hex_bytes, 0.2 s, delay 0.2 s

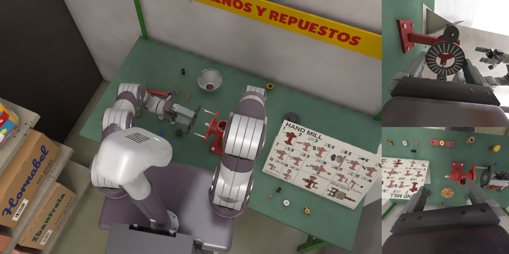R 147 1133 496, 0 100 0, -98 0 17, 94. L -52 1357 641, 91 0 -41, 0 -100 -1, 90. Base. Camera 1515, -4 91 41, 100 4 0

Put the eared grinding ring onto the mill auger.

80080080080080080000080880D83F7F47FF800275800800800
